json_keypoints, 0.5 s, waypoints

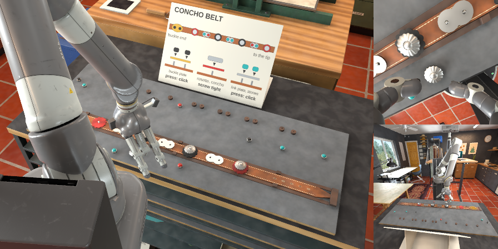R 405 -15 53, 0 -1 -100, -77 -64 1, 40, tips 0 -33 158, 30 123 159, 0 30 160, -30 125 157. Base. Camera -344 -231 958, 69 5 -73, 7 -100 1
{"arm": {"points": [404.9, -14.2, 173.4, 427.7, 4.1, 53.2, 381.7, -34.6, 53.6], "thumb": [0.0, -33.3, 157.8], "index": [30.3, 122.8, 158.7], "middle": [0.0, 30.1, 159.9], "ring": [-30.3, 124.6, 157.1]}, "base": [0.0, 0.0, 0.000]}

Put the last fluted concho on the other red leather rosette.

{"arm": {"points": [405.8, -13.3, 139.0, 429.0, 5.3, 19.0, 382.8, -33.0, 19.1], "thumb": [0.0, -32.5, 157.9], "index": [30.3, 125.3, 156.3], "middle": [0.0, 30.2, 159.8], "ring": [-30.3, 124.8, 157.4]}}
